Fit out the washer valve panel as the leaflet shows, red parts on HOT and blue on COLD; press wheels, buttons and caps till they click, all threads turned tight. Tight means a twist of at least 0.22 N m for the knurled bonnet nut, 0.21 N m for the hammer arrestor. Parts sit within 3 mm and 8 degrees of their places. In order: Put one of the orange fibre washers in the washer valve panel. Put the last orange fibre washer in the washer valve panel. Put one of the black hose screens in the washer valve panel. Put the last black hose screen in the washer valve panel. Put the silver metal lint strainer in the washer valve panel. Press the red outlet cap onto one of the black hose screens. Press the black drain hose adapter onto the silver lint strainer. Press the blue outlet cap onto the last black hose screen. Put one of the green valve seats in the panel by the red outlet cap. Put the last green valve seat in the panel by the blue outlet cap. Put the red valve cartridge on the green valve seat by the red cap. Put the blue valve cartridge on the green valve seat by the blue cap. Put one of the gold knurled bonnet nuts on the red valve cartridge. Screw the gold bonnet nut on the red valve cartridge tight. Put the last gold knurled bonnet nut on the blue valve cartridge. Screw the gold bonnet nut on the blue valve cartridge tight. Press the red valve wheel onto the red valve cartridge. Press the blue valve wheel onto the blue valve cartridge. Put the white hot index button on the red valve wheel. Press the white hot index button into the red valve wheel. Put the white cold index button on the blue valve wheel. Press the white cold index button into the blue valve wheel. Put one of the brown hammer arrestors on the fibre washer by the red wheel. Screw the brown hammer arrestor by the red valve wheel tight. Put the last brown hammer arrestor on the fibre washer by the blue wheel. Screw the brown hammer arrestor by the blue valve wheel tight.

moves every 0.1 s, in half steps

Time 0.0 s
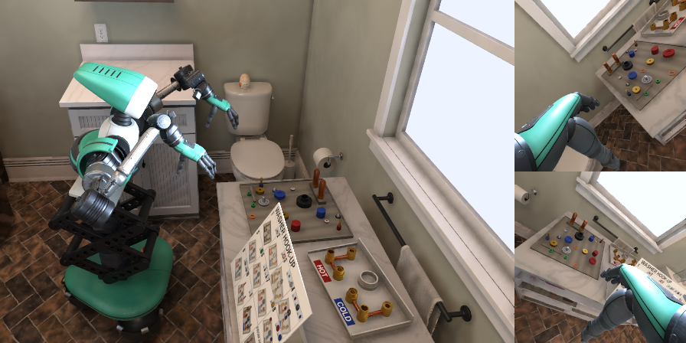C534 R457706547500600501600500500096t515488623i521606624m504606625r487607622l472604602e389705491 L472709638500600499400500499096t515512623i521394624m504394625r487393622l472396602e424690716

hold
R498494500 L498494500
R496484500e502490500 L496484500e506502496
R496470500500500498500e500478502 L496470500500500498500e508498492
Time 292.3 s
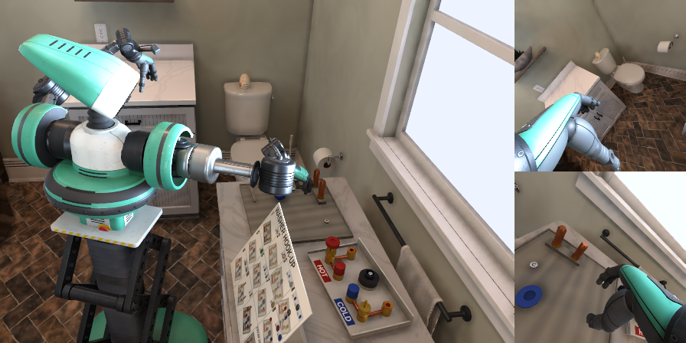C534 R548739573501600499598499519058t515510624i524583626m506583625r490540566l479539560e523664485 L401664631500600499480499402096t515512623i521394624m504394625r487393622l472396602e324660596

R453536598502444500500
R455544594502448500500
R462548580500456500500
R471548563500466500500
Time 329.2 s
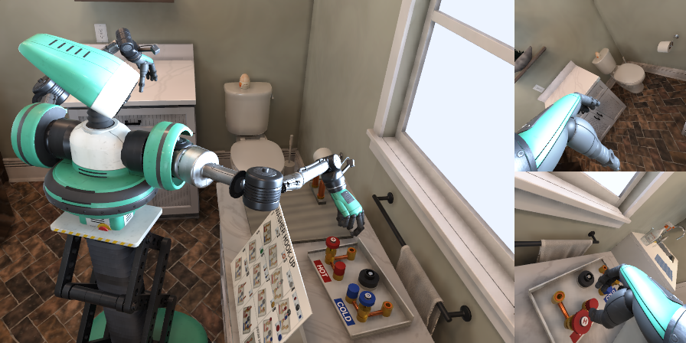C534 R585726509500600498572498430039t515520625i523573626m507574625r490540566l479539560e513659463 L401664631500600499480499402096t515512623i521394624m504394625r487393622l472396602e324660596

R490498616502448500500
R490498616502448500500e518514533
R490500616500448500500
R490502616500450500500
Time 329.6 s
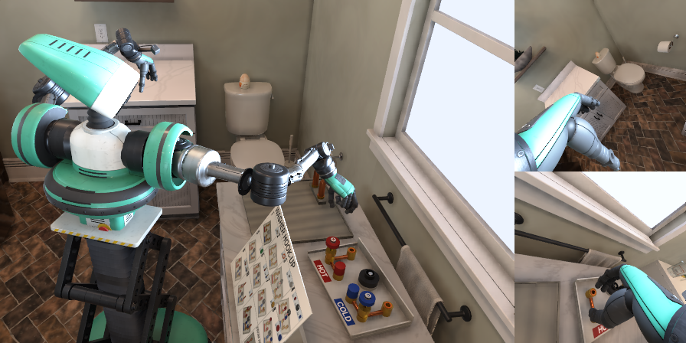C534 R583725535501600498593499464039t515520625i523573626m507574625r490540566l479539560e518661471 L401664631500600499480499402096t515512623i521394624m504394625r487393622l472396602e324660596

R490504616502450500500
R490504616502450500500
R490506616500452498500
R492510616500454498500
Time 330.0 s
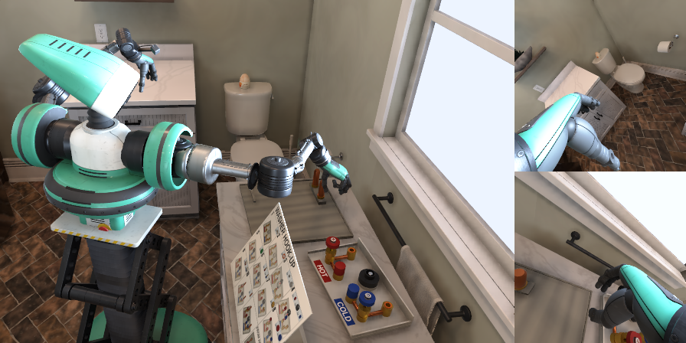C534 R581727561501600498600499500039t515520625i523573626m507574626r490540566l479539560e522663483 L401664631500600499480499402096t515512623i521394624m504394625r487393622l472396602e324660596

R492514614502456500500
R493518612502460500500
R493524608502462500500
R496530592500470498500
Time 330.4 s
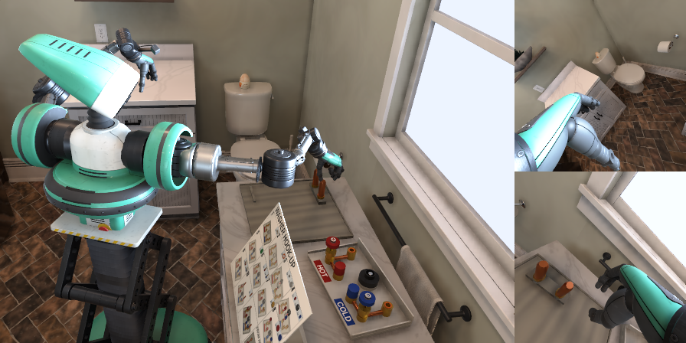C534 R579731585501600499595499532039t515520625i523573626m507574626r490540566l479539560e525667499 L401664631500600499480499402096t515512623i521394624m504394625r487393622l472396602e324660596

R497532572500480498500
R498532546502490500500
R501528524
R502516508
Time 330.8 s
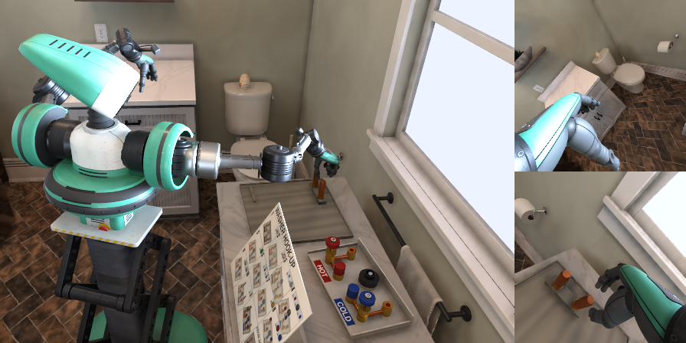C534 R579738597501600499591499541039t515520625i523573626m507574626r490540566l479539560e524670510 L401664631500600499480499402096t515512623i521394624m504394625r487393622l472396602e324660596

hold
hold
R500500498
R500504498
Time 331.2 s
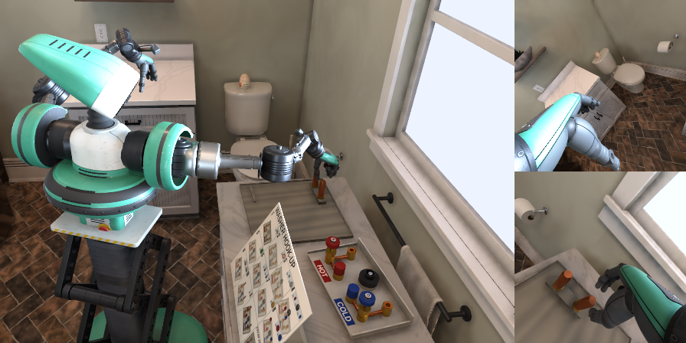C534 R579738597502600499591499541039t515520625i523573626m507574626r490540566l479539560e524671510 L401664631500600499480499402096t515512623i521394624m504394625r487393622l472396602e324660596

R502522498e500500506
R502540496t500504500i500496500m500497500e499502512
R502542498t500505499i500497499m500498499
R500536500t501514497i500493499m499493498r500500498l500500498
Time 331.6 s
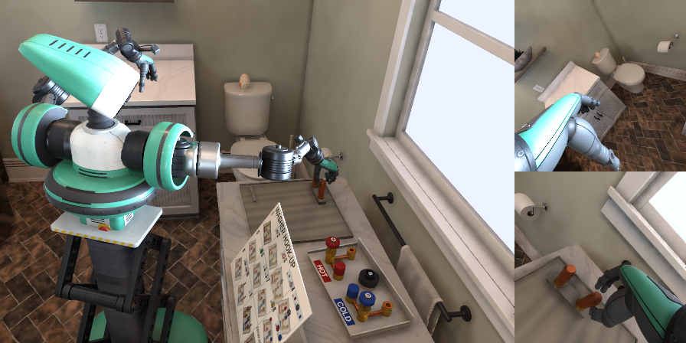C534 R579746597502600499591499541032t515524624i523570625m507572625r490540566l479539560e524671512 L401664631500600499480499402096t515512623i521394624m504394625r487393622l472396602e324660596

R498520500t500503500i500498500m500498500r499500500l500501500
R500506498t501510498i500494499m500495499r500500498l500500499
Rt500494501i500502500m500501501r500500501l500500501
Rt500499501i500499501m500499501
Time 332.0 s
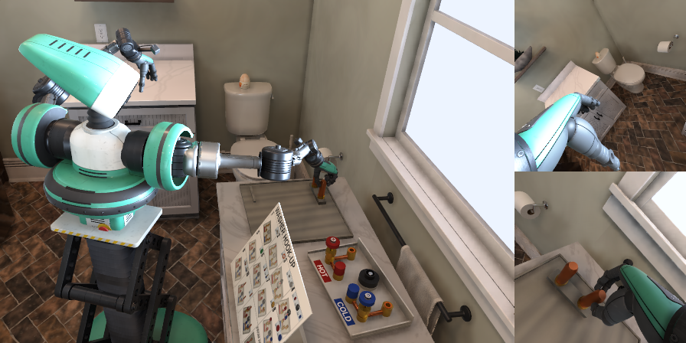C534 R579748597502600499591499541025t515528624i524568625m506568625r490540565l479539559e523672513 L401664631500600499480499402096t515512623i521394624m504394625r487393622l472396602e324660596

Rt500496501i500502501m500497501
hold
Rm500495500
Rt500499500m500495500
